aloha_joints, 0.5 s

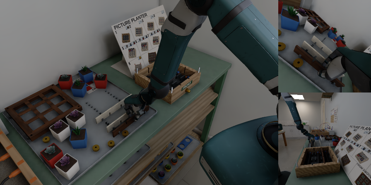R joints -29 48 119 -24 3, 494 263 36, -2 3 -100, 89 45 -1, 8, tips 15 30 124, 16 63 125, 6 44 74. Torso joints 701. Base. Camera -133 456 730, 72 -26 -65, -34 -94 -1
[-0.511, 0.846, 2.070, -0.415, 0.057, 0.09, 0.015, 0.030, 0.124, 0.016, 0.063, 0.125, 0.006, 0.044, 0.074, 0.701, 0.000, 0.000, 0.000]

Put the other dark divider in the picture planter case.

[-0.510, 0.850, 2.070, -0.420, 0.057, 0.02, 0.015, 0.034, 0.124, 0.016, 0.059, 0.125, 0.006, 0.044, 0.074, 0.701, 0.000, 0.000, 0.000]
